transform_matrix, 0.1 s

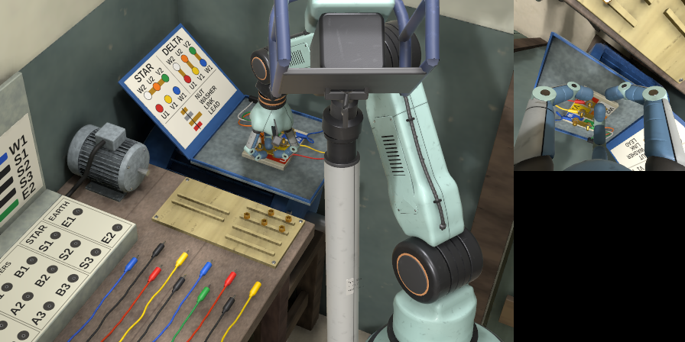R 468 106 82, 1 0 -100, 72 70 1, 20, tips 0 -18 132, 15 9 132, -15 9 133. Base. Camera -847 685 1344, 68 -28 -67, -37 -93 2
matrix: -0.699 0.715 0.013 0.468 0.715 0.699 0.001 0.106 -0.009 0.010 -1.000 0.082; gripper: 0.020; thumb: 0.000 -0.018 0.132; index: 0.015 0.009 0.132; middle: -0.015 0.009 0.133
base: 0.000 0.000 0.000

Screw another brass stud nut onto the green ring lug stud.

matrix: -0.770 0.638 0.009 0.431 0.638 0.770 0.004 0.139 -0.004 0.009 -1.000 0.081; thumb: 0.000 -0.018 0.133; middle: -0.016 0.009 0.133
